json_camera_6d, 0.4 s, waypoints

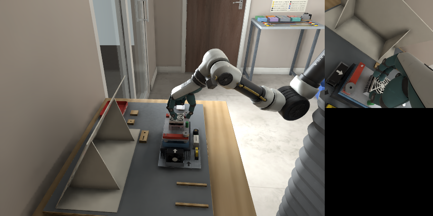R 69 26 851, 2 85 52, -99 -3 10, 29, tips 15 25 124, 24 69 125, 7 68 125, -10 40 66, -22 39 59. Base. Camera 1466, -2 -85 -52
{"arm": {"position": [0.069, 0.026, 0.851], "rotation": [-0.099, 0.519, -0.849, -0.995, -0.035, 0.095], "gripper": 0.029, "thumb": [0.015, 0.025, 0.124], "index": [0.024, 0.069, 0.125], "middle": [0.007, 0.068, 0.125], "ring": [-0.010, 0.040, 0.066], "little": [-0.022, 0.039, 0.059]}, "base": [0.000, 0.000, 0.000]}

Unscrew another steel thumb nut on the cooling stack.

{"arm": {"position": [0.083, 0.060, 0.825], "rotation": [-0.098, 0.519, -0.849, -0.995, -0.030, 0.097], "gripper": 0.029, "thumb": [0.015, 0.025, 0.124], "index": [0.024, 0.069, 0.125], "middle": [0.007, 0.068, 0.125], "ring": [-0.010, 0.040, 0.066], "little": [-0.021, 0.039, 0.059]}, "base": [0.000, 0.000, 0.000]}
